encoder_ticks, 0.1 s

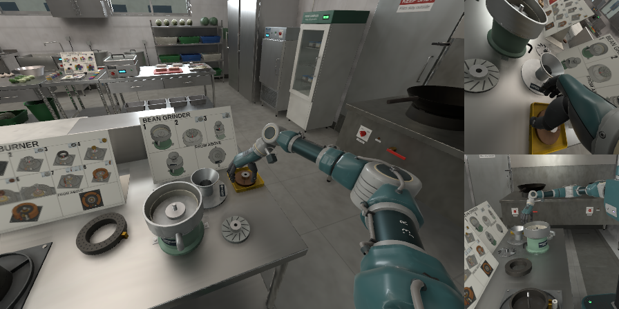R joints 71 63 -73 72 111 -65 -56, 592 -341 95, 0 -1 -100, 54 84 0, 61, tips 15 9 125, 21 85 126, 4 85 126, -12 85 122, -27 86 110. Torso joints 658. Base. Camera 131 -47 597, 72 -39 -57, -47 -88 0
2858,2761,1222,2869,3312,1312,1410,61,15,9,125,21,85,126,4,85,126,-12,85,122,-27,86,110,658,0,0,2048

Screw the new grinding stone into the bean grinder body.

2830,2787,1239,2967,3348,1252,1315,62,15,8,125,21,86,125,4,85,126,-12,86,122,-27,88,110,658,0,0,2048
